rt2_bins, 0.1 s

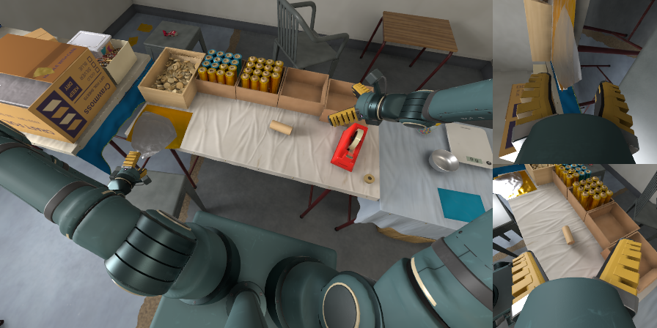R 576 -134 284, 45 69 -57, 89 -41 22, 87. L 324 537 19, 91 17 -38, -37 -7 -93, 62. Camera 72 18 743, 45 13 -89, 28 -96 0

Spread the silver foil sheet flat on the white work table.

0 128 128 128 128 128 128 1 139 131 125 128 128 128 95
